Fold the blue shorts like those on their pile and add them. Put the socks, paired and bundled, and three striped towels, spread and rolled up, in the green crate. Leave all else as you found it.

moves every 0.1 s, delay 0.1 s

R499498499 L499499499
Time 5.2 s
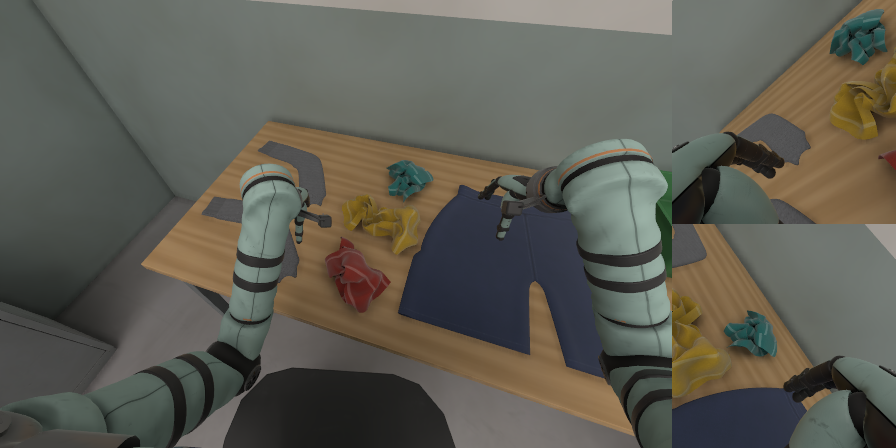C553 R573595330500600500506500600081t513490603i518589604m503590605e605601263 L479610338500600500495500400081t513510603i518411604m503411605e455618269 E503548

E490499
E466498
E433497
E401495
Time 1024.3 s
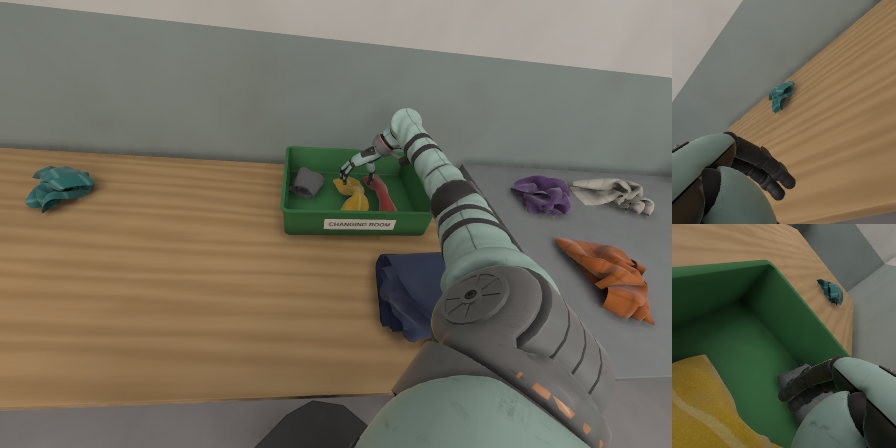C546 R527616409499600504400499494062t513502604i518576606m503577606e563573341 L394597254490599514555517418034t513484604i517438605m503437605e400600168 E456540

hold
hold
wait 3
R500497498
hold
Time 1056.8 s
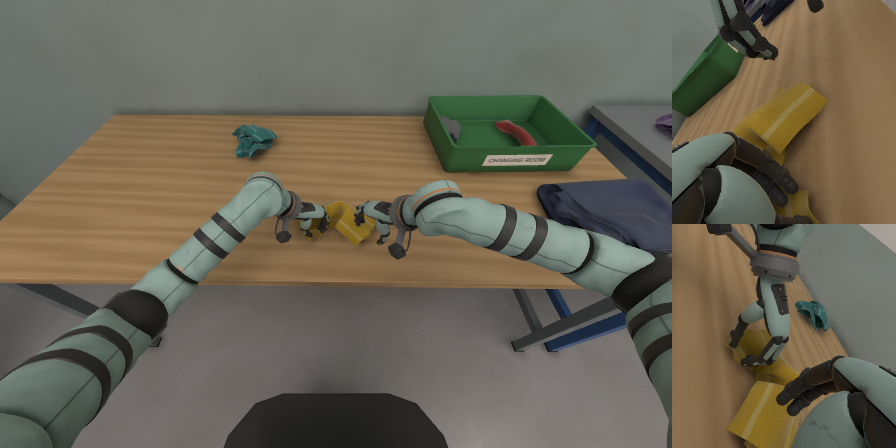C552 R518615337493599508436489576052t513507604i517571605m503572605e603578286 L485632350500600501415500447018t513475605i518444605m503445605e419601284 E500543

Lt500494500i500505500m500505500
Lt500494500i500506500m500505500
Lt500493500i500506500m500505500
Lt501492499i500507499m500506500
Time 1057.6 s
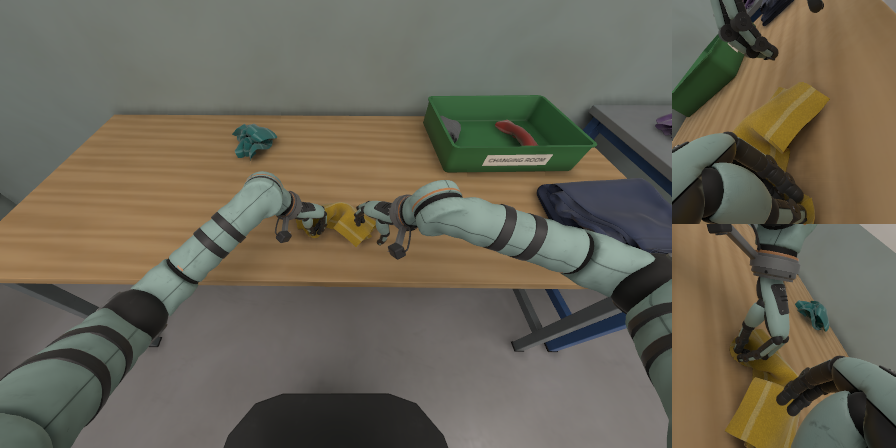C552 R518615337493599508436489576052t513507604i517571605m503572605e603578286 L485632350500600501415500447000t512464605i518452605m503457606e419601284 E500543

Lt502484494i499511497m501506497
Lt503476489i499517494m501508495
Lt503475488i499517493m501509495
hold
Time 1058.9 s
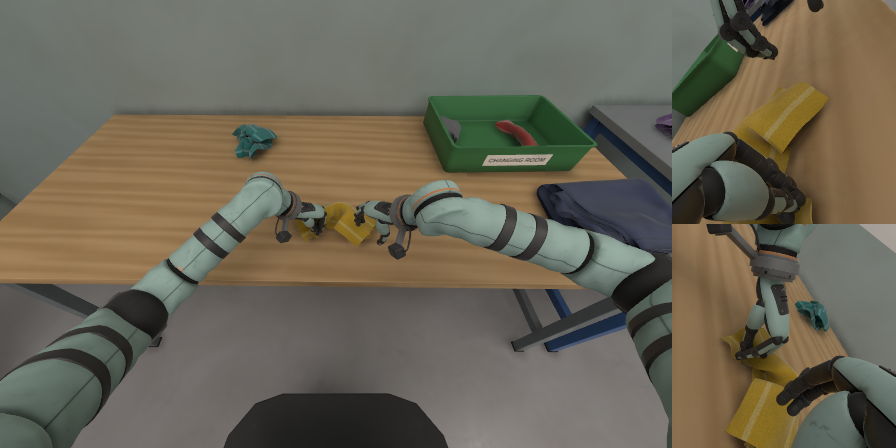C552 R518615337494599508436489576052t513507604i517571605m503572605e603578286 L485633350500600501415500447000t512455603i518457605m503462604e419601284 E500543

L499502499
hold
L499501498
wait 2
L498497499t504481490i498515493
L497494498t503491496i499507496m500500499
L496490497500498500500t501512501i500493500m499487501
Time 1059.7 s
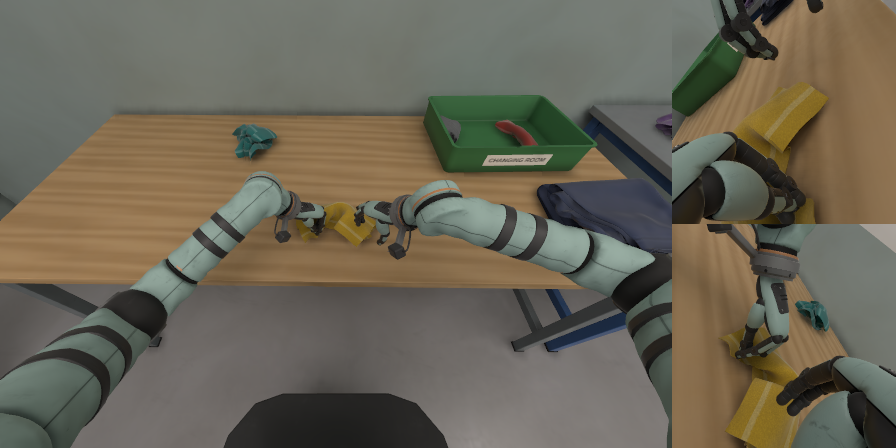C552 R518615337493599508436490576052t513507604i517571605m503572605e603578286 L485632350500600500415500447000t512455603i518456605m503462604e419601283 E500543

L495488495500496500500t502522502i501483501m500480502
L494487494501493499500t501526502i501485500m500482502
L492488494501490499500t500522501i499489500m501486501
L491489494501489499500
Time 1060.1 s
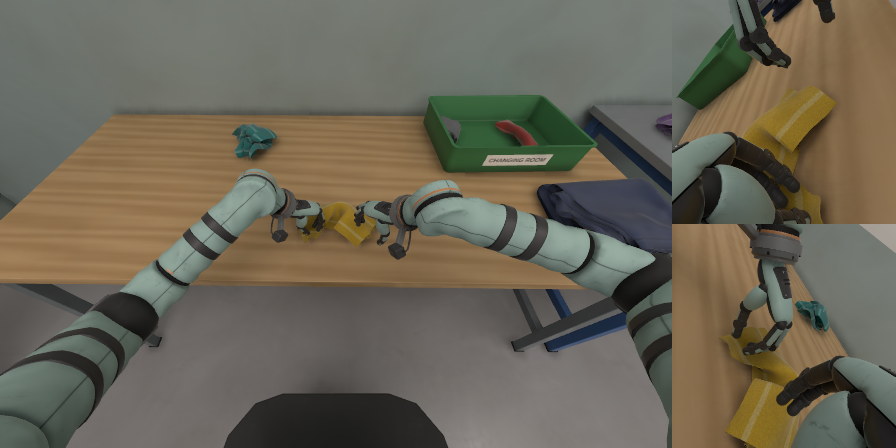C552 R518615337493599508436489576052t513507604i517571605m503572605e603578285 L482627348501600501420501440020t513475605i519441606m503444606e416601282 E500543

L491490494501489498500
L490492493501489498500t500502500
L490493493501490499500
L491494494501493500500
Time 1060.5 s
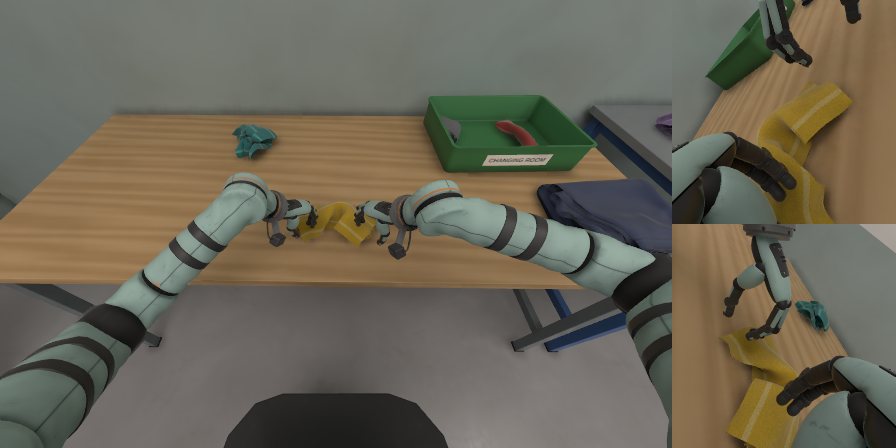C552 R518615337494599508436490576052t513507604i517571605m503572605e603578286 L478624345503600503431504428032t513483604i518439606m503439606e412602279 E500543

L494496496500495500500
L497498497
hold
hold
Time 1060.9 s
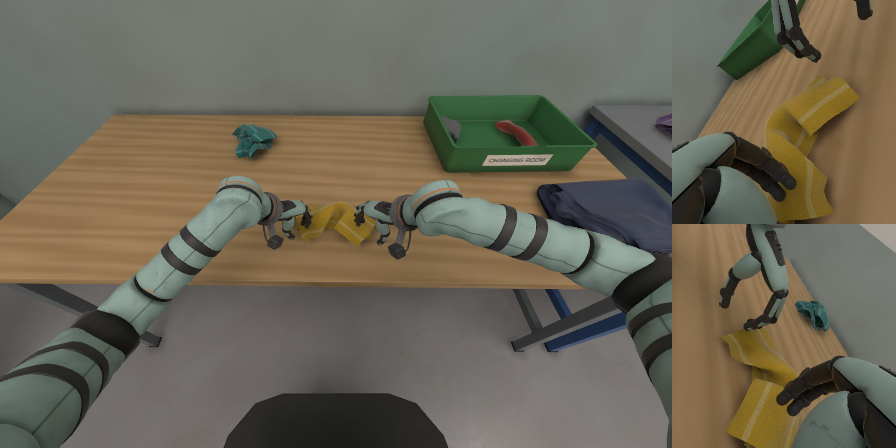C552 R518615337494599508436490576052t513507604i517571605m503572605e603578286 L476623344503600503436504423032t513483605i518439606m503439606e410603277 E500543

hold
hold
hold
L501499499
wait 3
R497499501501502501500t500507500i500495500m500494500 L501498501502498499500t500494500i500506500m500506500
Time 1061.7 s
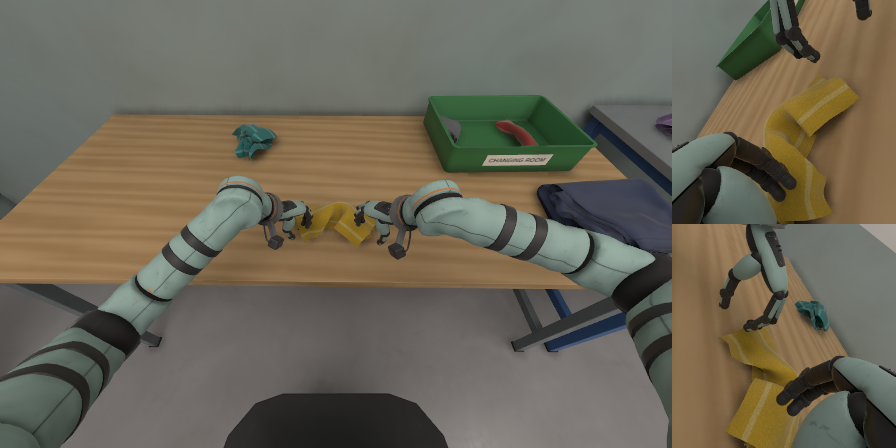C552 R518615337494599508436490576052t513507604i517571605m503572605e603578286 L476623344503600503436504424032t513483605i518439606m503439606e410603277 E500543

R495500504502503502500t500512500i500489500m500489500 L502498503503496498500t500489500
R493502507503505502500t500513500i500488500m500488500 L503499504504495497500t500492500i500506500m500506500
R491504509504507502500t500511500i500488500m500488500 L504499505506494497500t500495500i500507500m500506500
R490505509505508503500t500510500i500488500m500488500 L504500506506493497500t500500499i500502500m500501500
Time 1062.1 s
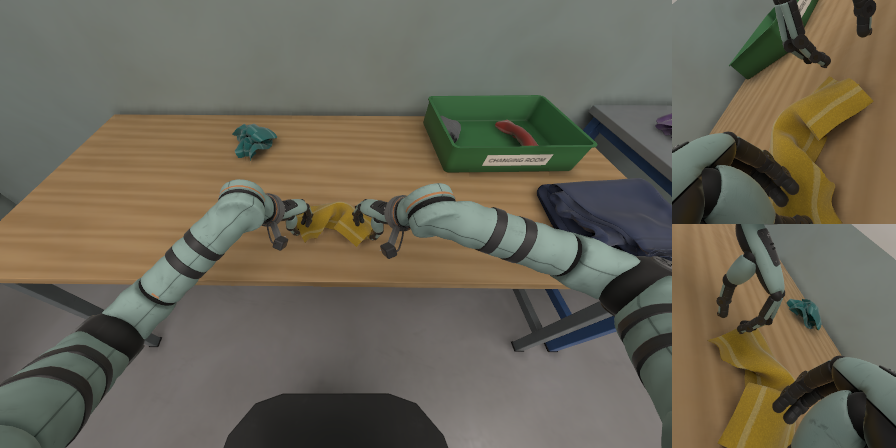C552 R515616340492599512441485580031t513518604i517561605m503561605e601580286 L478623346506599509441510420018t513475605i518445606m503445606e411605276 E500543

R491505509505508503500t500509500i500494500m500495500 L505500506506492496500t500493498i500506498m500503498
R491506508506509503500t500503500i500494500m500495500 L504500505507491496500t500498500i500502500m500502500
R492508507506509503500t500503500m500497500 L504500504508490496500t500496499i500505499m500503499
R493509506507510504500t500501499i500497499m500498499 L503501503508490496500t501490496i499509497m500505498
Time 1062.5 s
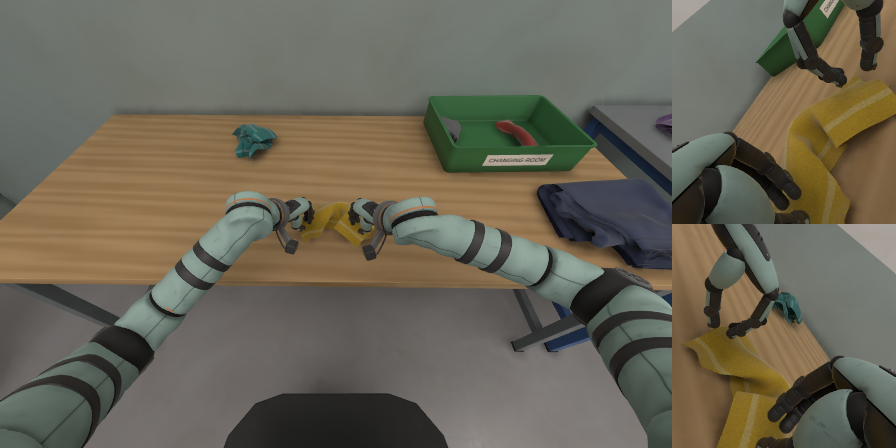C552 R511620345489597521453477585014t513526604i517552606m503553605e595587285 L480624350509598519452521415010t513471604i518450605m504448605e414609272 E500543

R495511504507511504500t500506498i500495498m500497499 L503502502508490495500t500501501i500499500m500501500
R497513502506509503500t500501500i500499500m500499500 L502504501507491496500t500498500i500501500m500501500
R498514500504506502500t500503500i500498500m500499500 L501506500505494498500t501493498i500504499m500502500
R499514499502503501500t501506499i500497499m500498500 L500510499503497499500t500503501i500497501m500499501
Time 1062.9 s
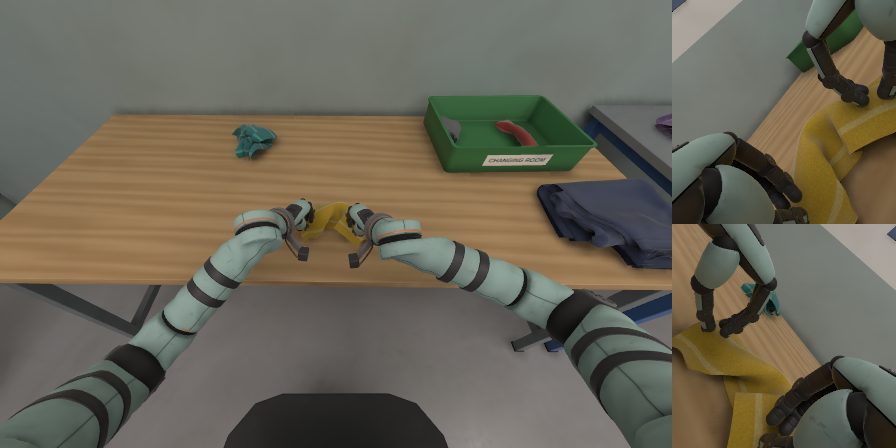C552 R509625347488594531466467588008t513529604i517548605m503550605e590597282 L481625351512594531466533412004t513469603i518453604m503451605e419614267 E500543

R500512499t500499500i500502500m500501500 L500513499
R500509499t500497501 L500511499
R500506499 L500507499
R500502499
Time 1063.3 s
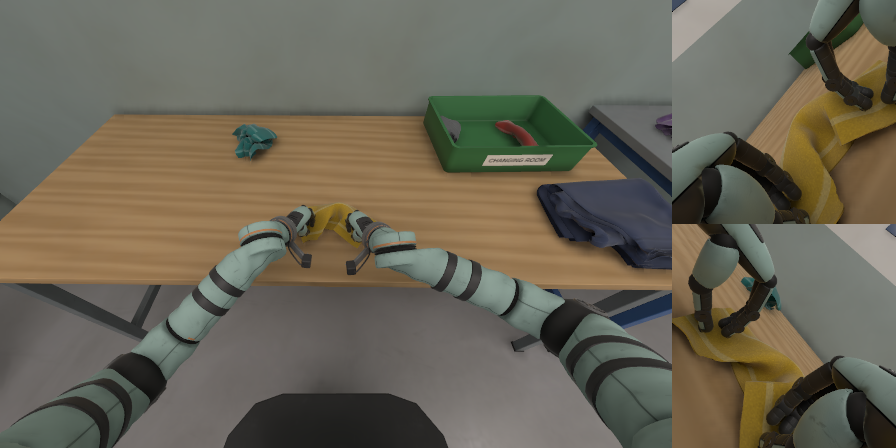C552 R509630347488594532468466589007t513530604i517549605m503550605e589600279 L481630351512594533468535412008t513470604i517450605m503450605e419616264 E500543

hold
Rm500500501
hold
hold
R500499499 L500499499
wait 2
R500499499 L500499499
hold
L500499499
R500499499
hold
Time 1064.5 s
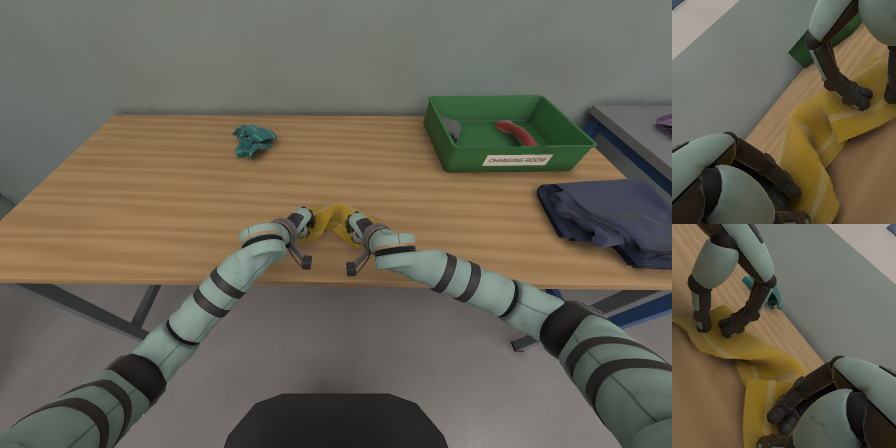C552 R509632347488594532468466588010t513528605i517550605m503551606e589601279 L481631351512594533468535412009t513471604i517449605m503449605e420616263 E500543

hold
L499499499
R502499498501501500500 L498499497500499500500
R504499497501502500500 L497500495500498500500
R507499495500502500500t499500500 L496500493500497500500
R509500493500503500500 L495499491500497500500
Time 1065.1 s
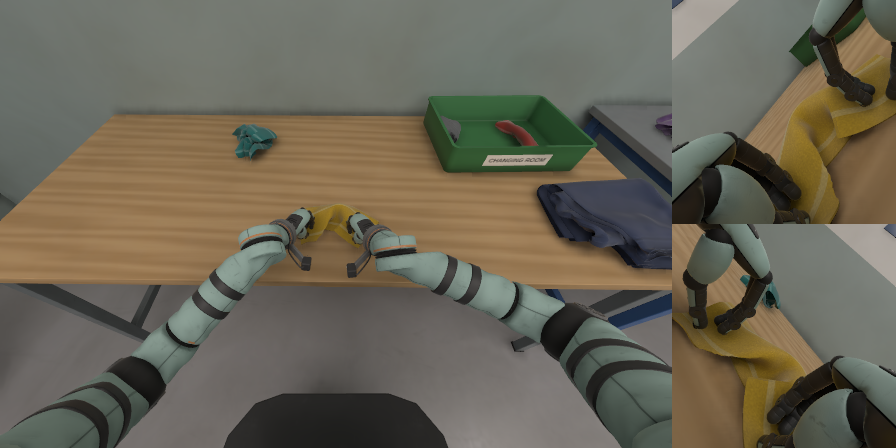C552 R510632347488594533469465589010t513528605i517550605m503551606e589601278 L480632350511594533469535411009t513471604i517449605m503449605e419617262 E500543

R510500493500504500500 L495499491500497500500t499503501
R509500493500503500500 L496500490500497500500
R509501493500503499500t500498500 L496500490500497500500
R509500492500503499500 L496500490500497500500t500504501
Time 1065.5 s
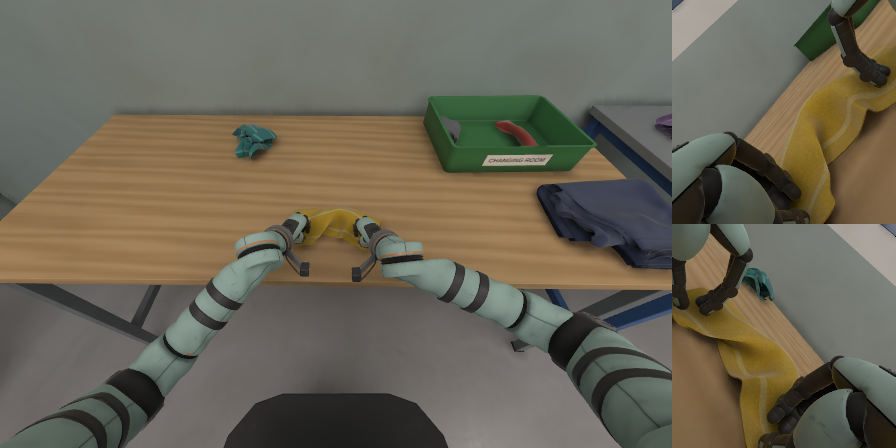C552 R514632344490594533473466590009t513530604i517550605m503551606e591603274 L478632347510594533473535410008t513470604i517449605m503449605e420619258 E500543

R508500492500503500500 L496500489500497500500
R507500492500503500500t499496501 L496500489500497501500t500505501
R507501491500503500500t499496501 L496500489500497501500
R505500490500503500500t499495501 L497500488500497500500t499506501
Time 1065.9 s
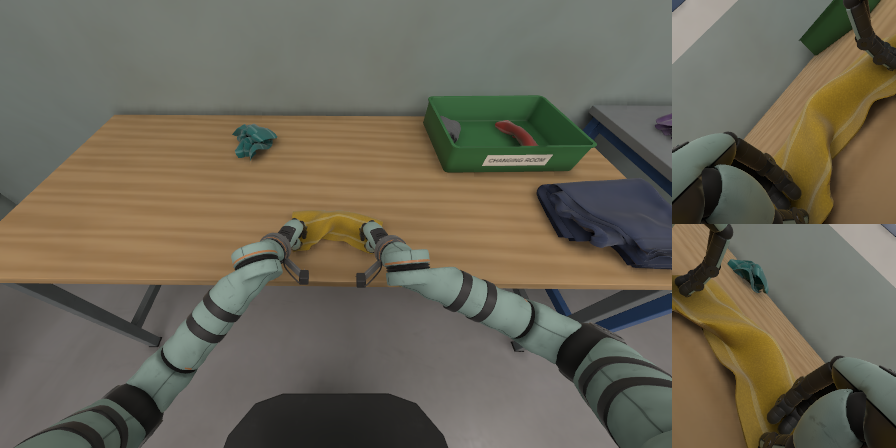C552 R518632341492594533478466591008t513530604i517550605m503551606e593605271 L476632343508594534477535409008t513470604i517449605m503449605e420621254 E500543

R505500490500503500500t499494502 L498500488500497500500
R504500490500502500500 L498501488499498500500t499506501
R504501490500502499500t499493502 L498501488499498500500t500507501
R503501490500502499500 L499500488500498500500
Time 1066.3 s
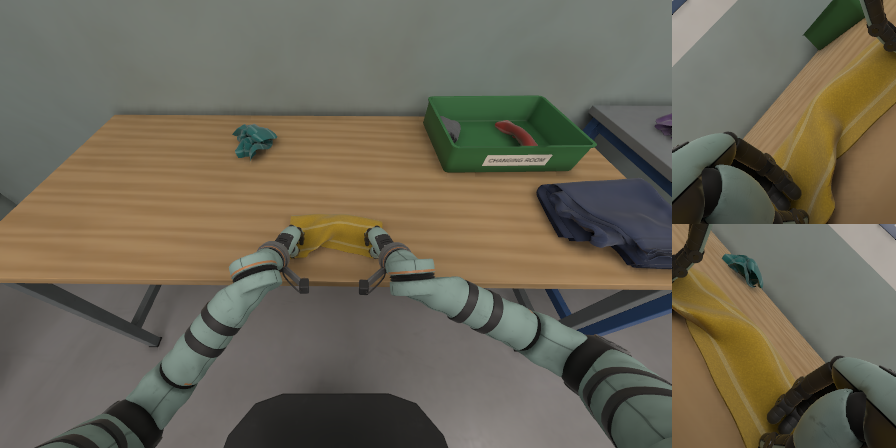C552 R520632337492594534481465592008t513530604i517550605m503551606e594607267 L475632338507594534481534408008t512470604i517449605m503449605e421622249 E500543

R503501489500502500500t499492502 L499500488500498500500t500508502
R502501489500503500500t499491502 L499501489500498500500
R501500491 L500501491500498500500t500507502
R500501493t500491502 L500501493
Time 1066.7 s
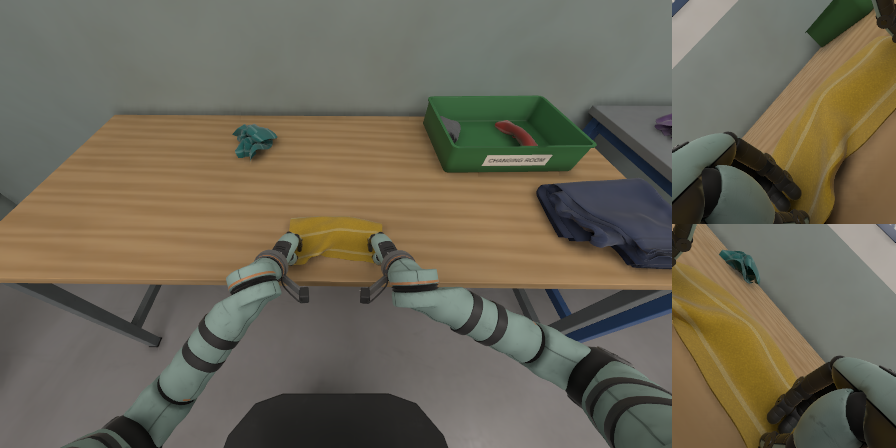C552 R521632333494594534485465592008t512530604i517550605m503551606e594609264 L474632333506594534484534407009t513471604i517449605m503449605e422624244 E500543

Rt500491502 Lt500508502
Rt500490501
hold
Lt500509502
R499501499499500500500 L500501499
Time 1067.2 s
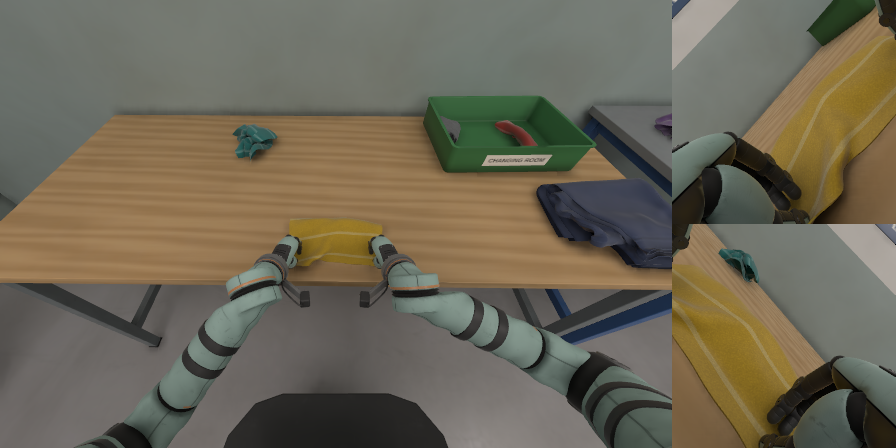C552 R522632332495594534485465593009t512529604i517550605m503551606e594609263 L474632331506594534485534407009t513471604i517449605m503449605e423624242 E500543

R499500497497501500500t501490502 L500500497497499501500
R499500495494501499500t501493501m500499499 L500500495494499502500t500510502
R499501493490501498500t501502500i500498500m500497499 L501501493491499502500
R499501491488501498500t501508498i500495498m500496498 L501501491488499502500t500509501
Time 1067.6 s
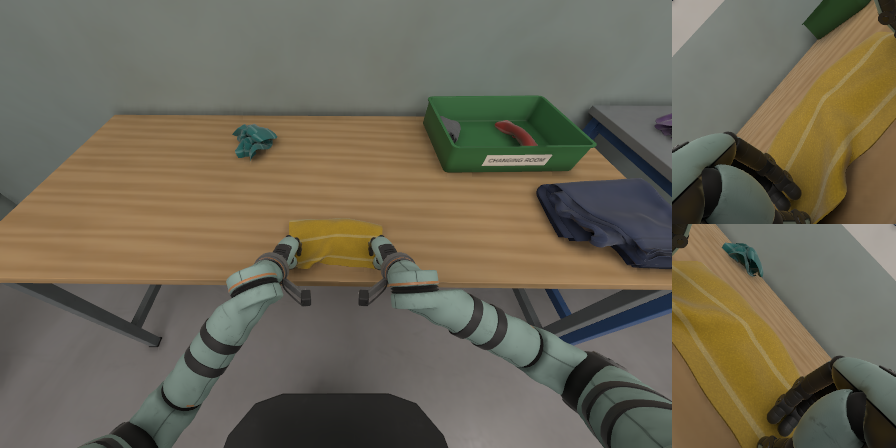C552 R522632330495595530486470594011t513527604i517550605m503551606e593610263 L474632330504595530486530406010t513472605i517449605m503449605e425625243 E500543

R499500490488501498500t501509498i500494498 L500501491487499502500
R499499490488501498500t501507498m500497499 L500501490488500502500
R499499490489500499500t499494502i500504502m500503501 L501501490489500502500t500506501
R499499490490500499500 L500500490489500502500
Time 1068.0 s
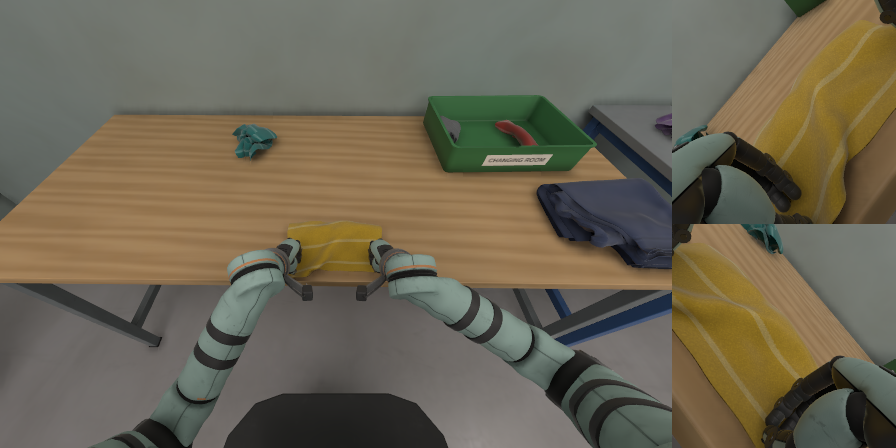C552 R521633326498599512487488598000t514535602i517545603m503547604e589612264 L474632326502599512486512402013t512475605i517449605m503449605e433625244 E500543

R499500490491500498500t499493502 L500499490491500502500t500503501
R499501490493500498500 L500499490493500501500t500501500
R500500489494500499500t500496501i500502500 L500498489494500501500t500497500
R500500489495500499500 L500498490496500501500t500494499
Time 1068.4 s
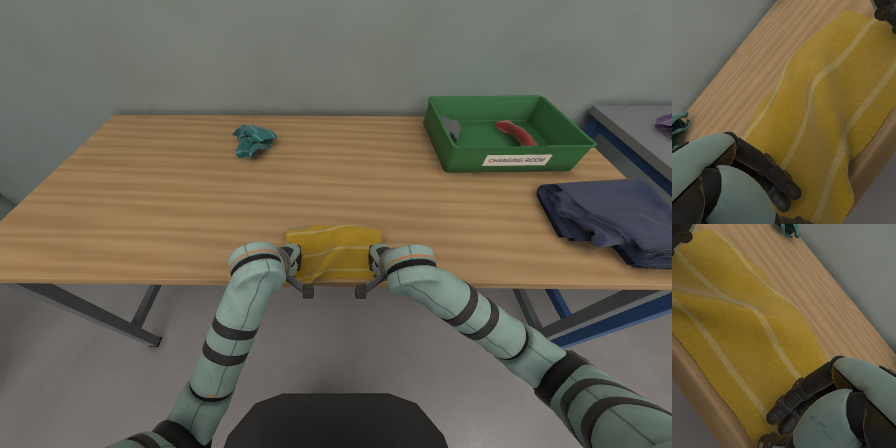C552 R521633321500600498487502599009t513529604i517550605m503550605e586613264 L475632321500600497486497401017t512479606i517449605m503449605e440626244 E500543

R500500492496500499500t500499500 L500499492497500501500t500494499
R500499494t500501500 L500499494
R499500496499500500500t500501500i501500500 L500499497499500500500
L500499498
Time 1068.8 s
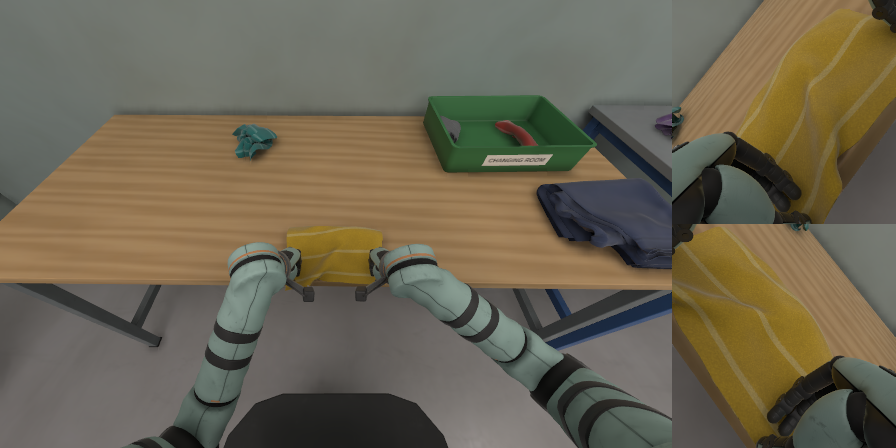C552 R521633318501600493487507599011t513528605i517551605m503550605e585614263 L475632318499600494486494401011t512473605i517449605m503449605e443626242 E500543

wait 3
Ri500500501
Rm500501501
R500500498 L500499498
R500500496
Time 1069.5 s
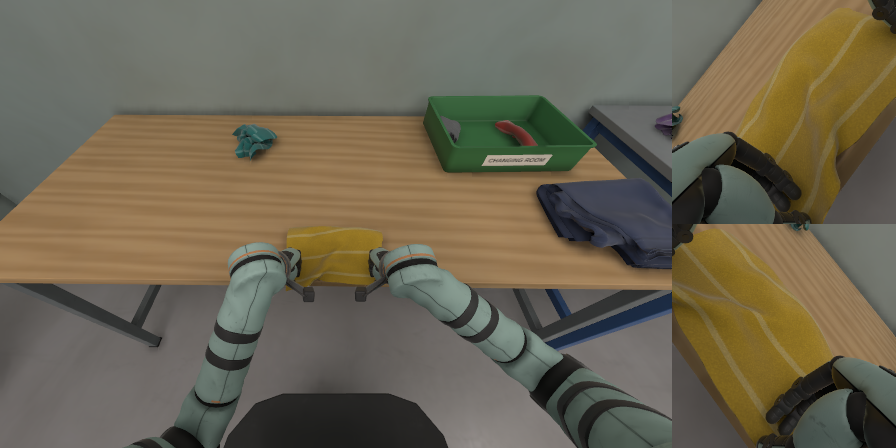C552 R521633318501600493487507599010t513528605i518550606m503551605e585614263 L475632317499600493486493401011t512473605i517449605m503449605e443626242 E500543

R500500494i499500500 L499500497
R500500494 L499499497
R500501495m500500499 L500499497
R500501496 L500499497
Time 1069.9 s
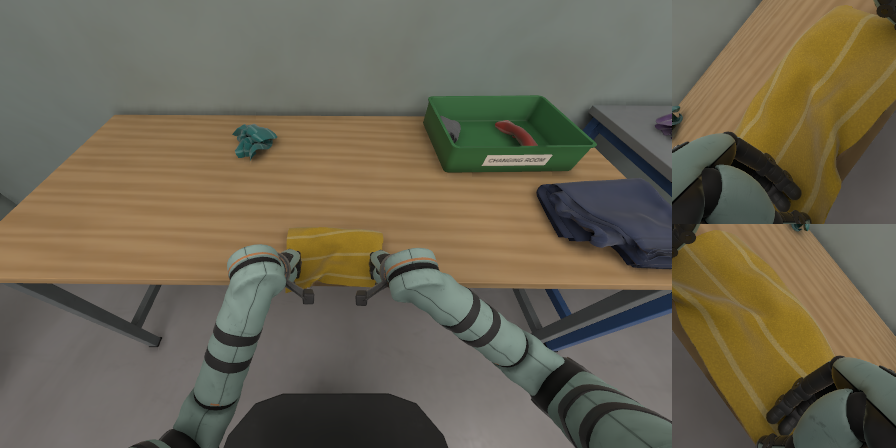C552 R521632316501600493487507599010t513528605i517551606m503551606e585615262 L475632317499600493486493401011t512473605i517449605m503449605e443626241 E500543

R500500497
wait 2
Ri501500499
Li501500500
hold
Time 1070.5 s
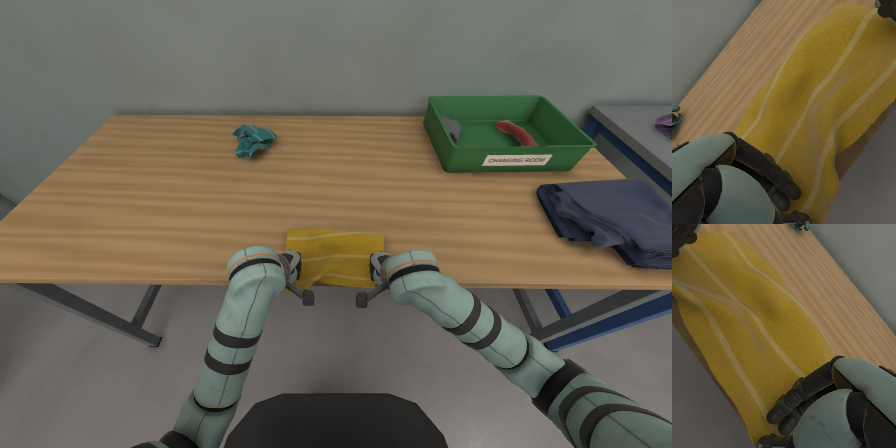C552 R522633315501600493487507599010t513528605i518550605m503551605e585615261 L475632316499600493486493401011t512473605i517449605m503449605e443626241 E500543

hold
Rm500500501
hold
Ri500501501
R499498499501499500500t500494500i500508501m501507501 L500498498t500505500i499494500m500495500
R498495498502499500500t500488500i500513500m501514500 L501495497502500499500t500510500i499487500m500489500e494500501
R497491498505500501500t500483500i499521499m501522499 L503491496505500499500t500515500i499483500m500484500e485500502
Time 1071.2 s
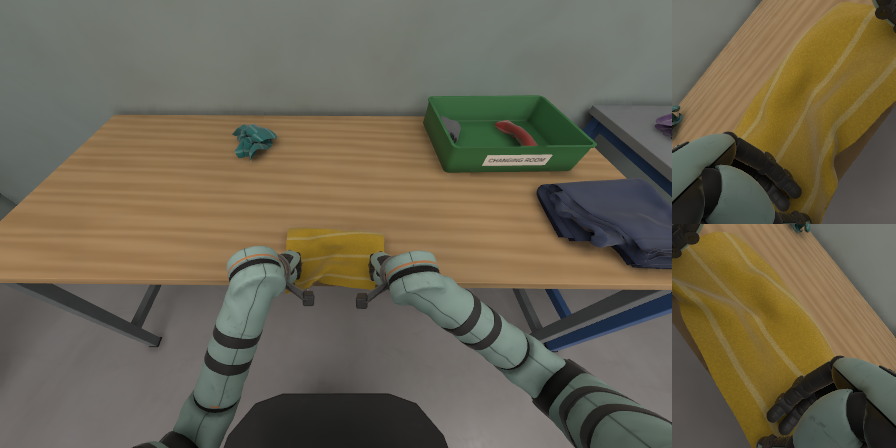C552 R521632315501600494486506599016t513526605i518554605m504554606e585615261 L475632316499600494486494401015t512474605i518447605m503447605e443626241 E500543

R496488497508500501500t500485500i500515500m500515499 L503488495508500499500t500515500i500485500m500485500e477500502
R497489495511500501500i500508500m499507500 L502489493511500498500i500492500e468499500
R499493494514500502500 L501493492514500497500e462498495
R500496493515500502500i500499500 L500497492515500497500e467498486
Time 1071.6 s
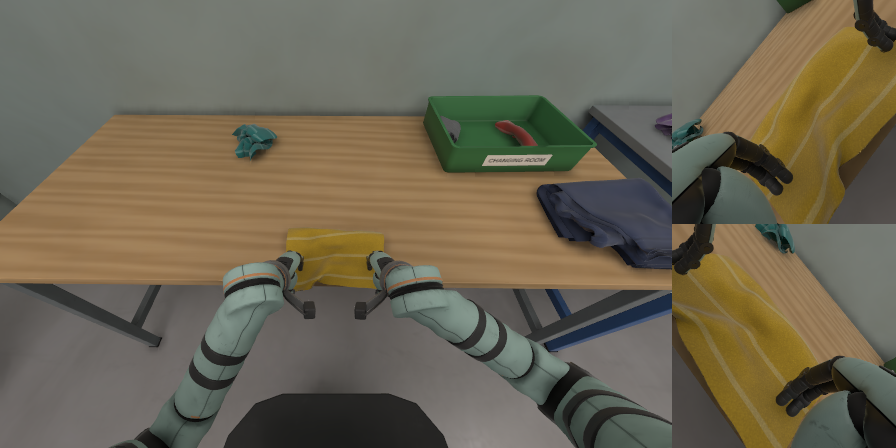C552 R520628314499600508486492599048t513510605i518570605m504571605e586615260 L476628314501600508486508401046t512489605i518431605m503431606e434626241 E500543

R500498492516500502500m500499500 L500498492515500497500e474498481
R500500492516500503500 L500500493516500498500
R500502494516500503500 L500502494516500498500
R500505495515500502500 L500505496516500497500
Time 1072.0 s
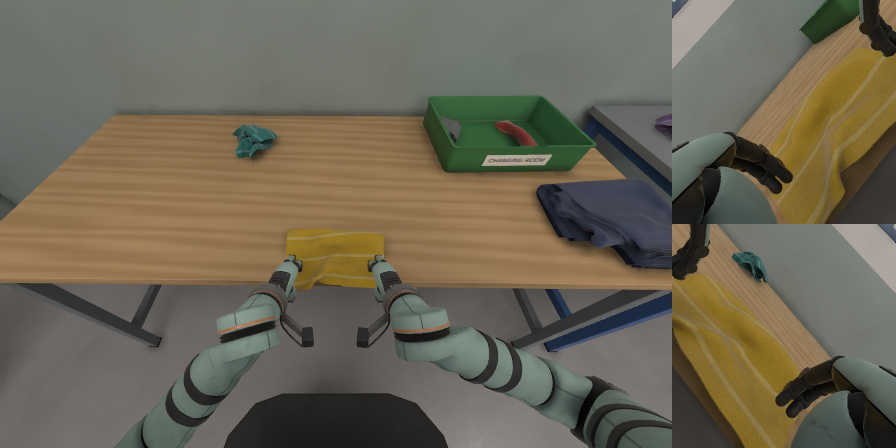C552 R520628312496595532487468594049t513509605i518570605m503570605e593614255 L476628312504595532487532406048t512491605i518431605m503430605e421625234 E500543

R500510496515500502500 L499510497515500497500
R500511497514499502500 L499511496513500498500
R501508498510499501500 L500509497510500499500
R500504498506500501500 L500505498506501499500
